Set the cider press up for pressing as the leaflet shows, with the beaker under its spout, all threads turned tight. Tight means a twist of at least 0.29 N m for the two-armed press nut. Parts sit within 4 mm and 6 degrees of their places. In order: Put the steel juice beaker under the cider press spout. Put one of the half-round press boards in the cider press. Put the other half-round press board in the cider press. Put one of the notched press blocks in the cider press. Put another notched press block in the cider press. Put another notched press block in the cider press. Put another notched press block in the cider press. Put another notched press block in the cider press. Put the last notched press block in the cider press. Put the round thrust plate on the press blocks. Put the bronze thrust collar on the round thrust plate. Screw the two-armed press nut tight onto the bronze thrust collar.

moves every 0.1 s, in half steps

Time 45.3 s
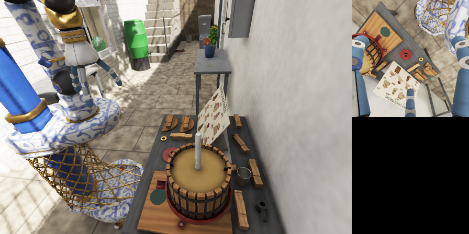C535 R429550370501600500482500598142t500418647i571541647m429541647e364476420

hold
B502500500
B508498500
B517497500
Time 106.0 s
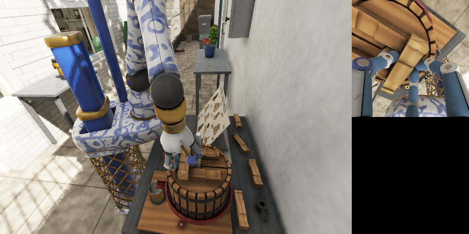C535 R495597330507600501401507515027t500469647i509514641m491514641e476482391

R496456500t500489500i520506504m481506504
R490444502t500492499i519505504m481505504
R479434505t500497499i514503503m485503503
R475428510500496500500t500501500i508501502m491501502
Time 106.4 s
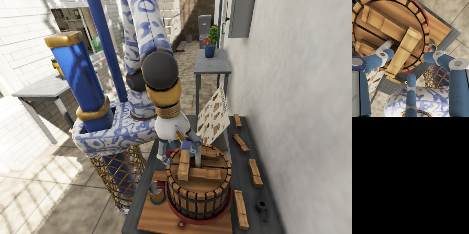C535 R492584331507600501401507515056t500460646i528518645m471519646e470479396

R479422521500486500500i506501501m494501501
R493424537499474502500
R516432553499468502500
R540442567497464501500i502501500
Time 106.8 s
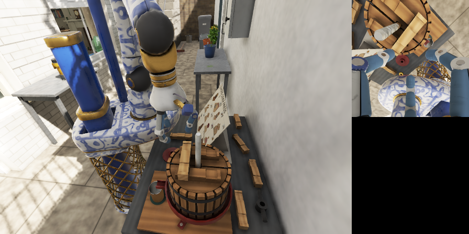C535 R493569340507600501400507496060t500461647i533519646m467519646e457476407

R562458582497458501500m499500500
R577474592499454502500
R587490595499450502500
R589502596498448499500
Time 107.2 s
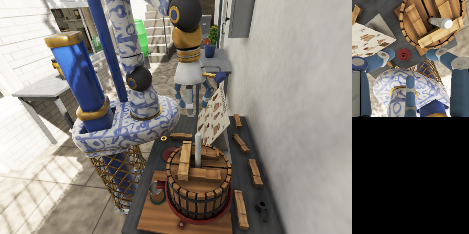C535 R509564359505600500408505462062t500461647i534520646m467519646e450475413

R590514597498446499500
R589520594498444499500
R589528594500440500500
R587534595500438500500
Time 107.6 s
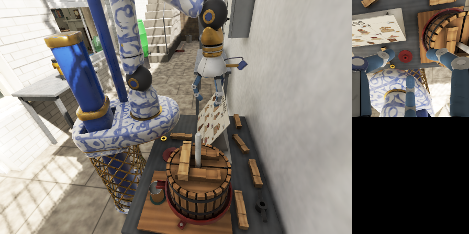C535 R528568380504600501432503427062t500461647i534520646m467519646e455475413

R587540595498438499500
R585544594498436499500
R581550592498434499500
R580554591498434499500
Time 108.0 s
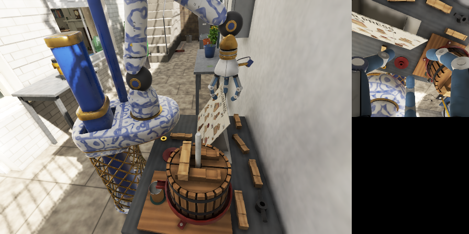C535 R545578399503600500473501404062t500461647i534520646m467519646e469477413

R579558593500432500500
R577562592500432500500
R573566590500434500500
R571568591500434500500
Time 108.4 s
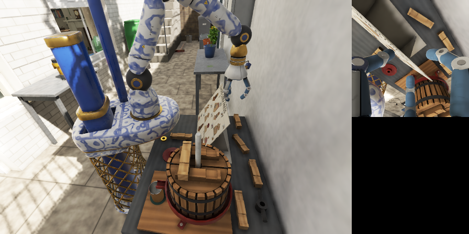C535 R561591419502600500521499402062t500461647i534520646m467519646e488483415

R569572590501436498500
R567576589501438498500
R563580588501440498500e587564519
R559584588500440500500e583572522
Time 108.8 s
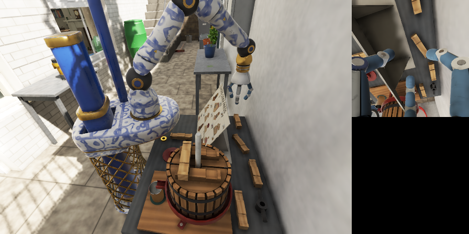C535 R574607438501600500562499421062t500461647i534520646m467519646e507495420

R558586585500442500500
R556590584501446498500
R550596583501448498500
R546600579501450498500
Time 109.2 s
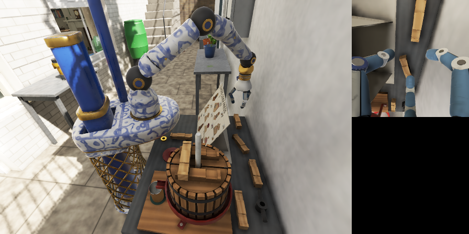C535 R586626455501600500588499452062t500461647i534520646m467519646e522513427

R543604575500452500500
R538606568500454500500
R530602555503460499500
R521592542503470499500
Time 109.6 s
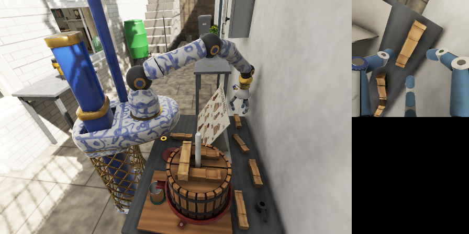C535 R593647469500600500598500481062t500461647i534520646m467519646e532536436

R513576524501482498500
R505558512
R503532504
hold
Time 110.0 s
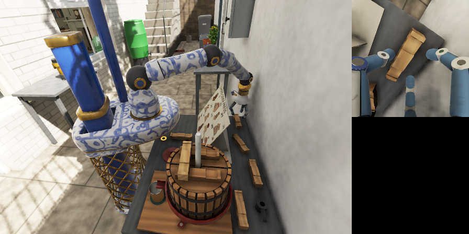C535 R594657471500600500599500486062t500461647i534520646m467519646e534548439

R500500500
hold
R500504500
R504516502
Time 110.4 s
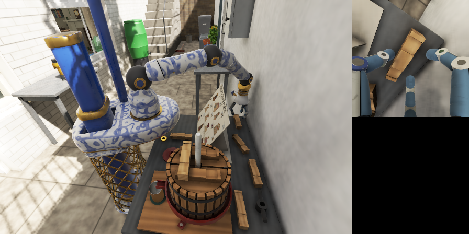C535 R594657471501600500599499486062t500461647i534520646m467519646e534548439

R505528503502502501500
R504534502
R502532501
R502530501
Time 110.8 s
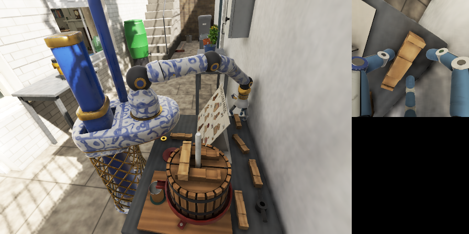C535 R595664472500600501599500485062t500461647i534520646m467519646e534555440

R500528500
R500516500
hold
hold
Rt500504500i498498500m503499500
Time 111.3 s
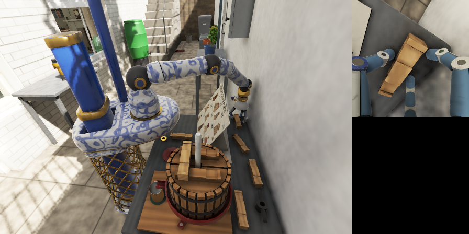C535 R595667472500600501599500485062t500461647i534520646m467519646e534559440

Rt500509500i493496500m507496500
Rt500512500i490494500m510494500
Rt500512500i490494500m510494500
Rt500512500i490494500m510494500
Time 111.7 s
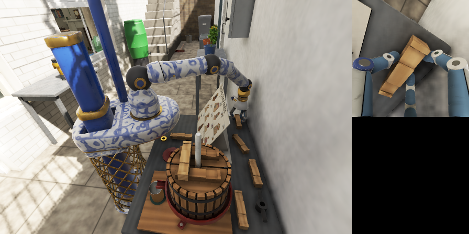C535 R595667472500600501599500485043t500471647i526516646m475515647e534559440

Rt500502499
Rt500510495i490492495m510493495
Rt500519491i481486489m519486488
Rt500527487i477484484m524483483
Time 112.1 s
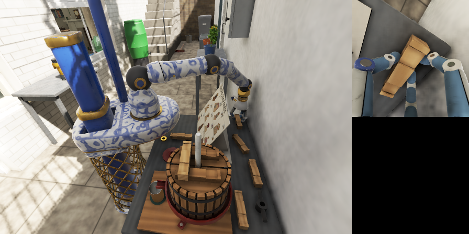C535 R595667472500600501599500485032t500472647i518513645m483513645e534559440

Ri482484487m519483486
Rt500527488i483485488m517484488
Ri488485491m512485491
hold
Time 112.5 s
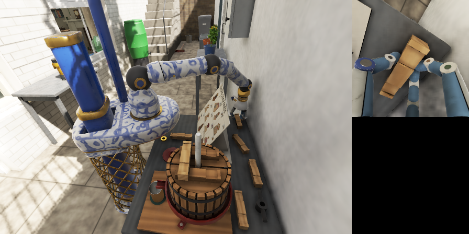C535 R595667472500600501599500485021t500473647i507513640m494513640e534559440

R501494498
R500478496
R496458491
R491444478
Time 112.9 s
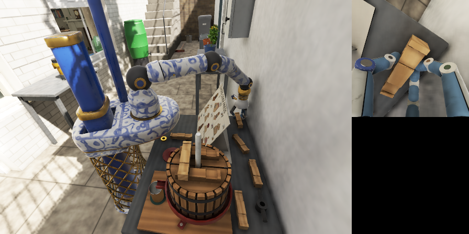C535 R594663471500600501599500485021t500473647i507513641m494513641e534554439

R487436462e499424466
R483432449e496418455
R479432436i491484491m510484490
R476430423
